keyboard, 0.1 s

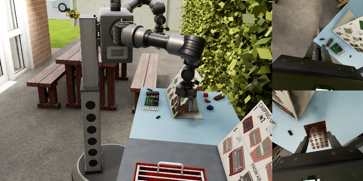R 294 672 1321, 1 100 0, 78 -1 -62, 63. L 179 485 1942, 0 100 1, 39 1 -92, 25. Base. Camera 804, 1 40 92, 100 -3 0

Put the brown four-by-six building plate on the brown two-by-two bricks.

R> a18 r2 w13 q2 x10
